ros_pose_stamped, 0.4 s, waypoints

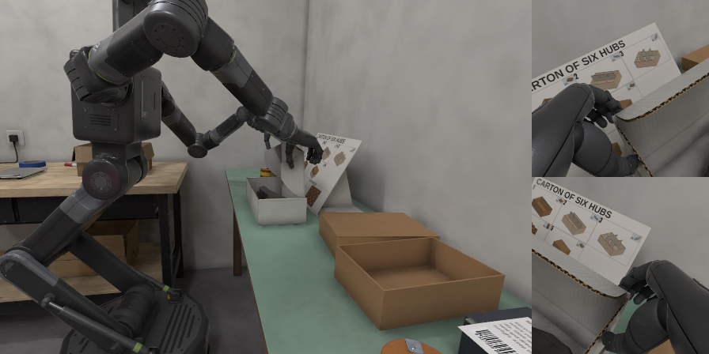R 577 -103 204, 10 44 -89, 90 35 27, 52, tips 13 13 124, 21 81 125, 4 80 125, -12 81 121, -27 83 109. L 538 194 207, 21 -40 -89, -95 11 -28, 52, tips 13 -13 124, 21 -80 126, 4 -81 125, -13 -81 122, -27 -83 109. Base. Camera 416 -982 343, 6 98 -21, 100 -5 2
right_pose: {position: {x: 0.5767, y: -0.1027, z: 0.2041}, orientation: {x: -0.526, y: -0.818, z: -0.218, w: 0.081}}
right_gripper: {position: 0.0524}
right_thumb: {thumb_x: 0.0130, thumb_y: 0.0131, thumb_z: 0.1243}
right_index: {index_x: 0.0208, index_y: 0.0805, index_z: 0.1252}
right_middle: {middle_x: 0.0041, middle_y: 0.0805, middle_z: 0.1255}
right_ring: {ring_x: -0.0123, ring_y: 0.0811, ring_z: 0.1214}
right_little: {little_x: -0.0272, little_y: 0.0826, little_z: 0.1089}
left_pose: {position: {x: 0.5384, y: 0.1940, z: 0.2068}, orientation: {x: 0.626, y: -0.744, z: 0.228, w: 0.049}}
left_gripper: {position: 0.0524}
left_thumb: {thumb_x: 0.0130, thumb_y: -0.0128, thumb_z: 0.1242}
left_index: {index_x: 0.0213, index_y: -0.0799, index_z: 0.1255}
left_middle: {middle_x: 0.0040, middle_y: -0.0806, middle_z: 0.1254}
left_ring: {ring_x: -0.0126, ring_y: -0.0810, ring_z: 0.1216}
left_little: {little_x: -0.0274, little_y: -0.0828, little_z: 0.1094}
base: {forward: 0.0000, left: 0.0000, turn_left: 0.000}

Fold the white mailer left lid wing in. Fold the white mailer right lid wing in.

right_pose: {position: {x: 0.5376, y: -0.1062, z: 0.1919}, orientation: {x: -0.508, y: -0.820, z: -0.265, w: 0.026}}
right_gripper: {position: 0.0513}
right_thumb: {thumb_x: 0.0160, thumb_y: 0.0141, thumb_z: 0.1243}
right_middle: {middle_x: 0.0046, middle_y: 0.0810, middle_z: 0.1252}
right_ring: {ring_x: -0.0122, ring_y: 0.0810, ring_z: 0.1214}
left_pose: {position: {x: 0.5005, y: 0.1890, z: 0.1943}, orientation: {x: 0.611, y: -0.746, z: 0.265, w: -0.014}}
left_gripper: {position: 0.0522}
left_thumb: {thumb_x: 0.0172, thumb_y: -0.0133, thumb_z: 0.1241}
left_index: {index_x: 0.0213, index_y: -0.0799, index_z: 0.1256}
left_middle: {middle_x: 0.0040, middle_y: -0.0800, middle_z: 0.1253}
left_ring: {ring_x: -0.0126, ring_y: -0.0812, ring_z: 0.1216}
left_little: {little_x: -0.0273, little_y: -0.0823, little_z: 0.1094}
